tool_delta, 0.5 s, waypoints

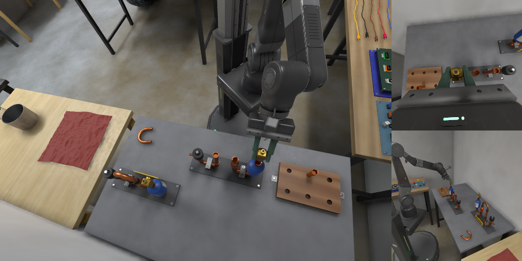R 114 534 170, -16 82 -55, -96 0 29, 28. Base. Camera 1592, -13 89 44, 99 14 0

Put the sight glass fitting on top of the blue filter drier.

R499497509500499500472 B500500500
